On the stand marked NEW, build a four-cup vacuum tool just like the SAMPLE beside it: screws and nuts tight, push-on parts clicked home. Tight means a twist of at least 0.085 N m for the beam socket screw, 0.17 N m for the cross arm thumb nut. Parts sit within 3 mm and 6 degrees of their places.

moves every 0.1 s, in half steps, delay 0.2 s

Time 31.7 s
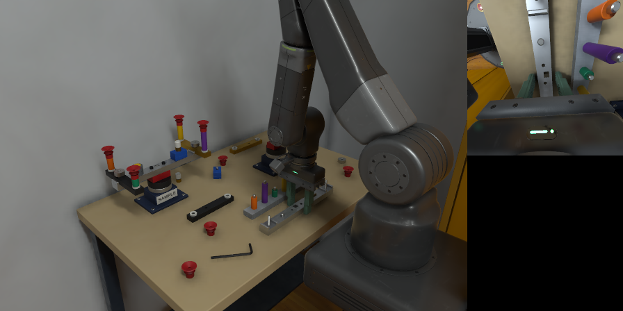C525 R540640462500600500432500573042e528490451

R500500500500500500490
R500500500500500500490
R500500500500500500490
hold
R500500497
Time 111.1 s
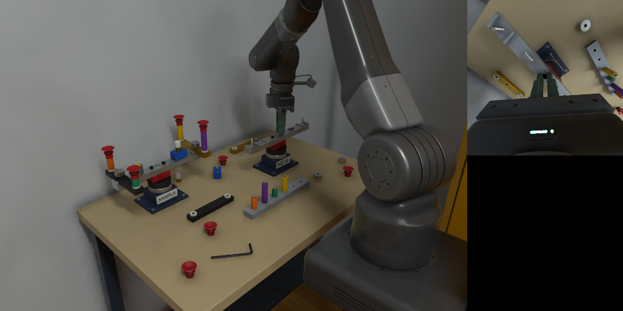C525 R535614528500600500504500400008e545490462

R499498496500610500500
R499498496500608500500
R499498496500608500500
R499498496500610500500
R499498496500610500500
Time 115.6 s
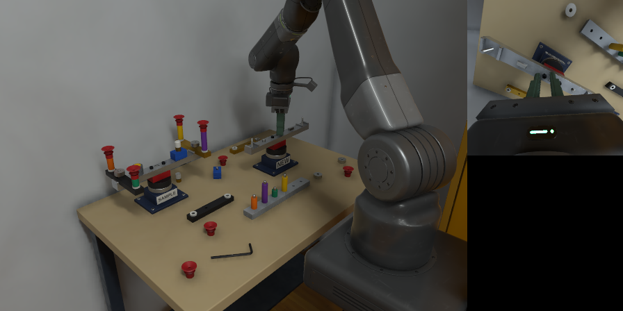C525 R535614528500600500488500401019e545490462

R500500497500392500500
R502498499500390500500
R500498500502390499500
R499498498503390500500
R499498496500390500500
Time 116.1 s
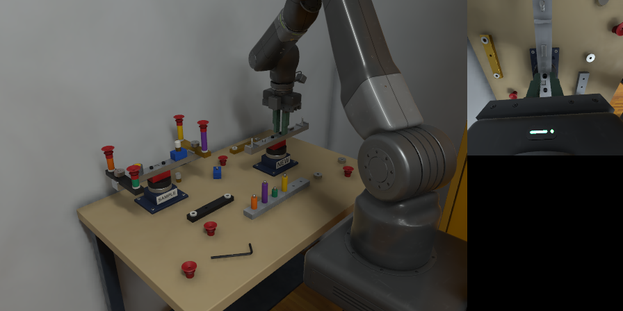C525 R535614528500600500579500439019e545491462

R500498497500398500500
R500498497500436500500
hold
hold
R500498500500500500481
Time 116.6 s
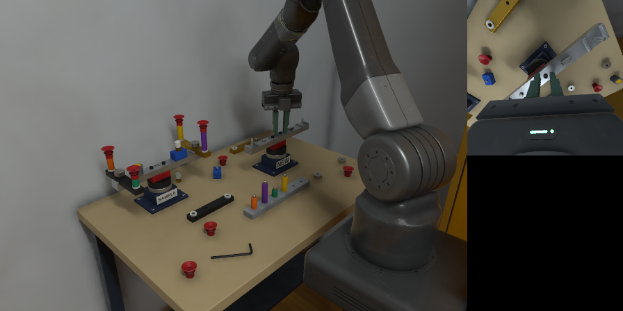C525 R535614528500600500599500514019e545490462

hold
R500500497
hold
hold
hold
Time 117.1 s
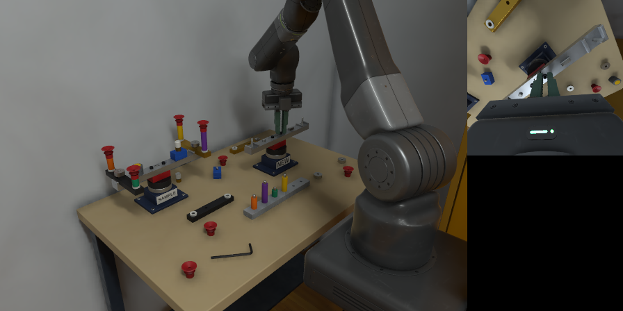C525 R535614528500600500599500514009e545490462

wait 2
R498500497500546500500
R498500497500592500500
R499500496501608502500
R499500496501610502500
R499500496500612500500
R499500496498612501500
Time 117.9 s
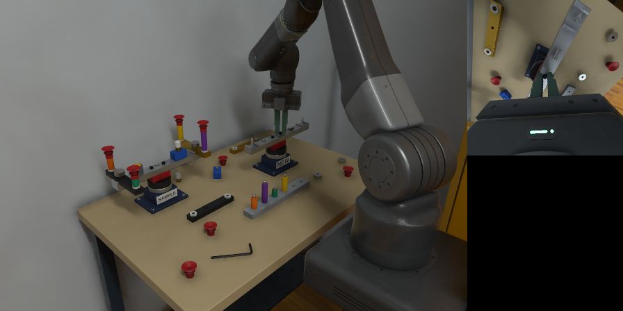C525 R535614528500600500592500462009e545490462

R499500496498610501500
R499500496500610500500
R499500496500610500500
R499500496498610501500
R499500496498610501500
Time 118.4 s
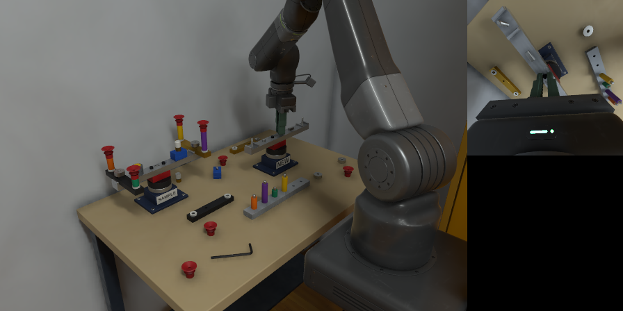C525 R535614528500600500515500401009e545490462

R499500496500610500500
R499500496500610500500
R499500496500610500500
R499500496500610500500
R499500496500610500500
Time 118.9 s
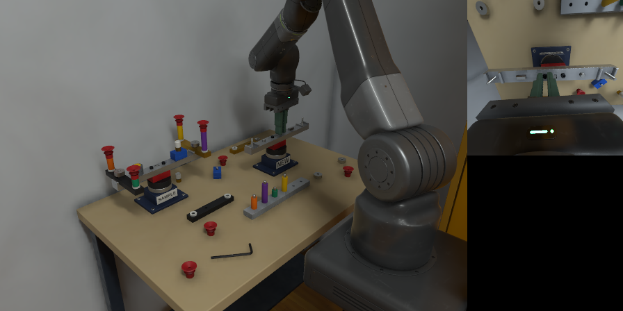C525 R535614528500600500423500436009e545490462

R499500496500610500500
R499500496500610500500
R499500496500610500500
R498500494501610502500
R498500494501610502500
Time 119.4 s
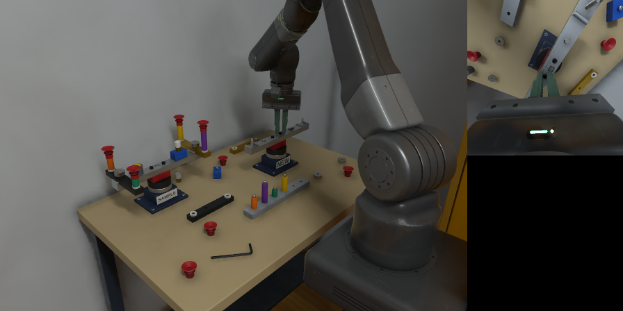C525 R535614528500600500406500533009e545491462

R499500496498610501500
R499500496498610501500
R499500496500610500500
R498500497500610500500
R498500497501610502500
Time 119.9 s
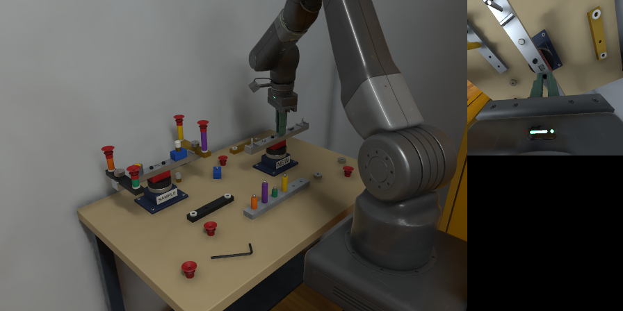C525 R535614528500600500480500598009e545491462

R498500497501610502500
R498498497500604500511
R498498497500566500500
hold
R499498496
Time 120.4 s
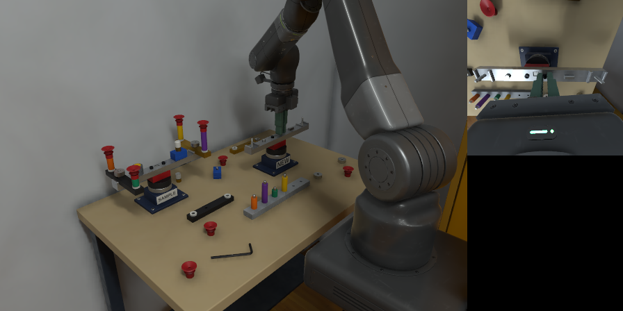C525 R535614528500600500572500569009e545491463

R500498497500492500500
R500498497500454500500
R500500497500414500500
R500498497501394502500
R502498499500390500500
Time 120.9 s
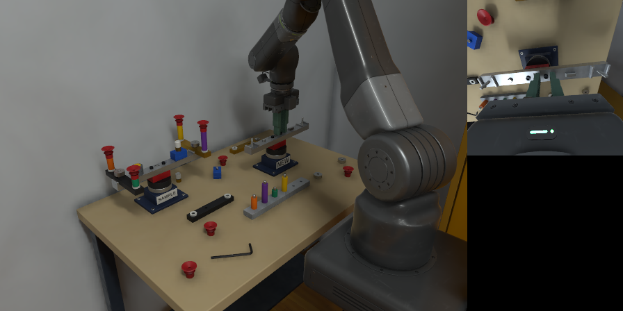C525 R535614528500600500569500572020e545491462

R502498499500390500500
R499500498500390500500
R500498497500392500500
R500498497500392500500
R500498497500390500500
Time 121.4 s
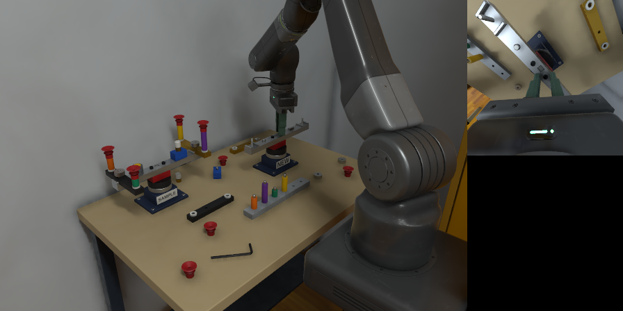C525 R535614528500600500475500597020e545491462

R500498497500390500500
R500498497500390500500
R499498498500390500500
R499500498500390500500
R500500497500390500500
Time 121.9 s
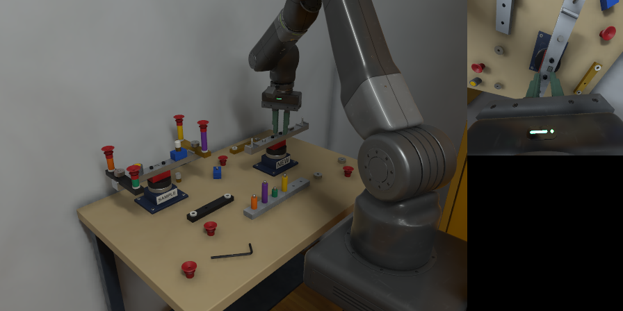C525 R535614528500600500404500529020e545490462

R502498499500392500500
R502498499500392500500
R500498497500390500500
R500498497500390500500
R500498497500390500500
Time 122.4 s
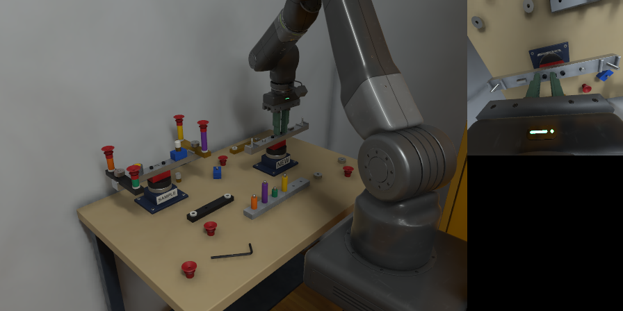C525 R535614528500600500425500433020e545491463

R499498498501390502500
R499498498501390502500
R500498497502392499500
R500498497502392499500
R500498497500390500500
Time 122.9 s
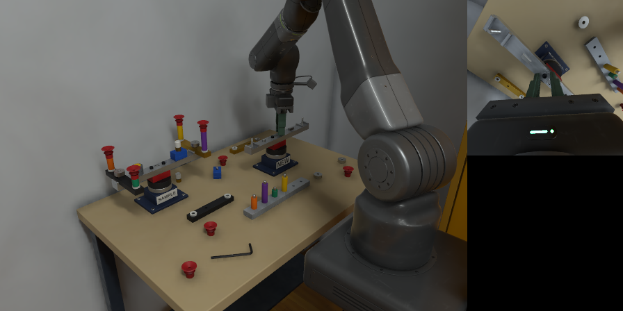C525 R535614528499600500519500402020e545491462

R502498499500390500500
R502498499500390500500
R500498497500390500500
R500500497500398500500
R499500498501436502500
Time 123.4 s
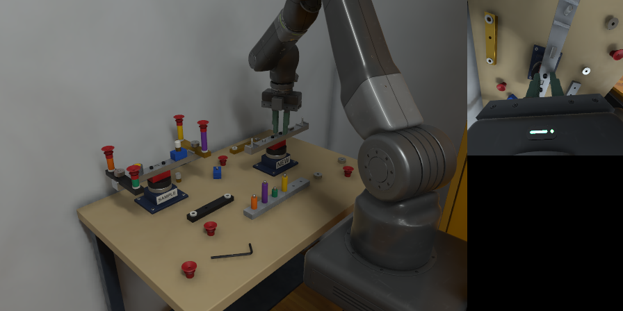C525 R535614528500600500594500466020e545491462

R499498498
hold
R500498497500500500480
hold
hold
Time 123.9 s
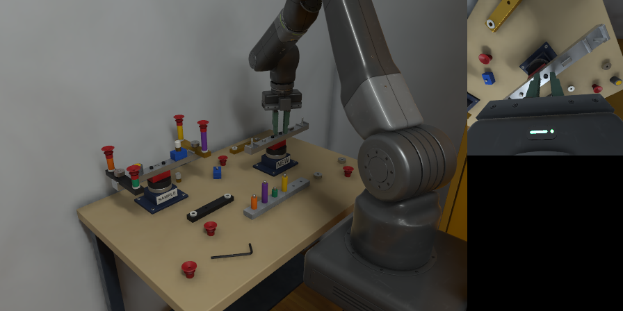C525 R535614528500600500599500514020e545490462

hold
hold
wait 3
R499498498500544500500
R499498498500588500500
R499498498500604500500
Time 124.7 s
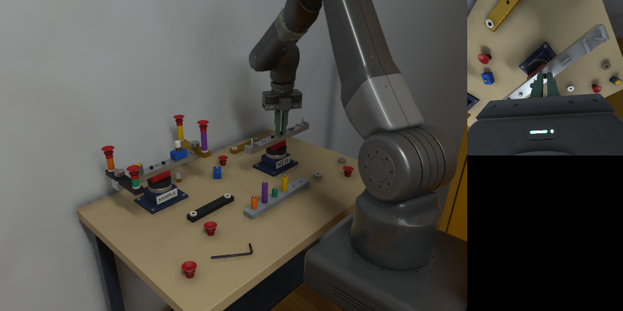C525 R535614528500600500599500514008e545491462

R499498498500604500500
R500498497500604500500
R500498497500604500500
R500498497500604500500
R499498496500604500500
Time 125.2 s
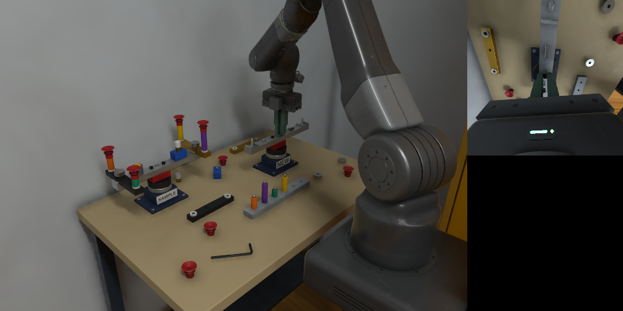C525 R535614528500600500572500431008e545491462

R499498496500604500500
R499498496500604500500
R499498496500604500500
R499498496500604500500
R499498496500604500500
